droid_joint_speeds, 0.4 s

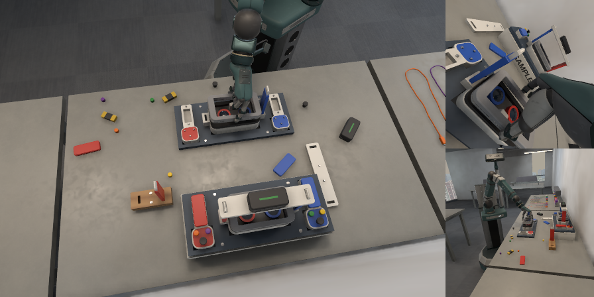R joints -40 18 118 3 -26, 474 344 101, 25 -13 -96, 50 87 1, 61, tips 15 -5 124, 15 97 126, 6 45 62. Torso joints 487. Base. Camera 806 658 826, -27 -28 -92, -77 64 3

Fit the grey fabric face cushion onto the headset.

[0.00, 0.03, 0.00, -0.04, 0.04, 0.53, 0.000, 0.000, 0.000, 0.000, 0.000, 0.000, 0.000, 0.000, 0.000, 0.000, 0.000, 0.000, 0.000]
